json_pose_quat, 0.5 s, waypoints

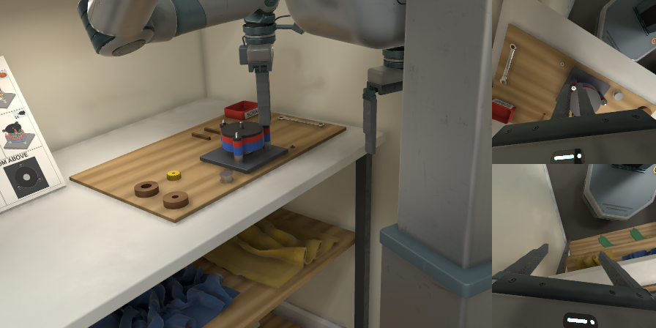R 415 -317 31, 0 0 -100, 0 100 0, 128. L 568 -80 93, 0 0 -100, -86 52 0, 17. Base. Camera -481 467 486, 83 -39 -39, -45 -89 -7
{"right": {"position": [0.415, -0.317, 0.031], "rotation": [0.001, 0.000, -1.000, -0.001], "gripper": 0.128}, "left": {"position": [0.568, -0.080, 0.093], "rotation": [0.001, -0.491, 0.871, -0.002], "gripper": 0.017}, "base": [0.000, 0.000, 0.000]}

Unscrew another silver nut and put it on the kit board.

{"right": {"rotation": [0.001, 0.000, -1.000, 0.000]}, "left": {"rotation": [0.000, 0.154, 0.988, -0.001]}}
